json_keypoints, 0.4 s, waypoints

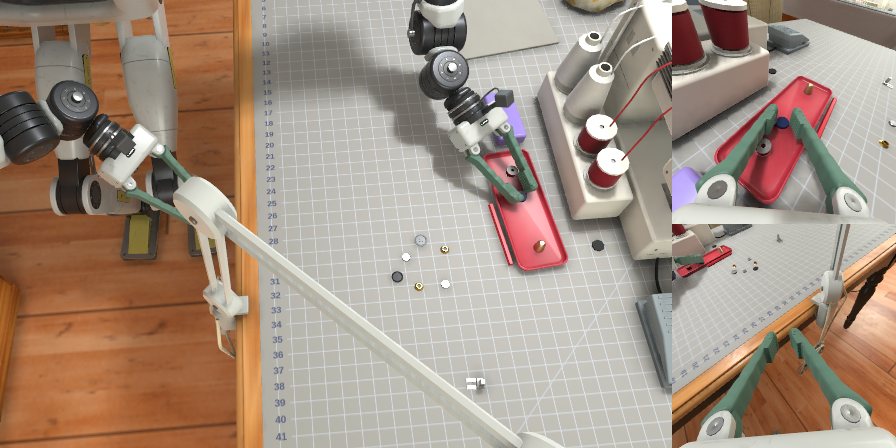R 389 243 68, 47 69 -55, 83 -56 0, 19. L 375 816 25, 76 51 -40, 56 -83 0, 20. Camera 883 439 979, -44 4 -90, 8 100 0
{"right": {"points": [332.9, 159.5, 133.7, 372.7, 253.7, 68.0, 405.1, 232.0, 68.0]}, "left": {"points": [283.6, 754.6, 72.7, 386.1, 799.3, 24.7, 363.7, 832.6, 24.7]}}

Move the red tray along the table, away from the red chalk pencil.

{"right": {"points": [333.2, 160.0, 133.8, 372.9, 254.0, 67.9, 405.3, 232.4, 67.9]}, "left": {"points": [282.5, 757.7, 78.3, 384.2, 801.4, 28.7, 365.2, 831.3, 28.7]}}
